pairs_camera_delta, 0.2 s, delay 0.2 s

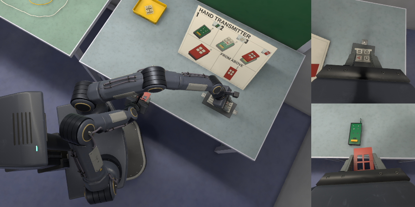R -66 -32 1315, 26 -39 88, 91 41 -8, 56. L 379 9 1325, 52 43 74, -44 88 -20, 41. Base. Camera 1348, 0 -21 -98

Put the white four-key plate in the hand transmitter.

R: position x=+0 y=+0 z=+0 grip=-10 | L: position x=-74 y=-37 z=-18 rotation rx=+0.1 ry=+0.3 rz=+0.9 grip=-39 | base forward=+0 left=+0 turn_left=+0.0
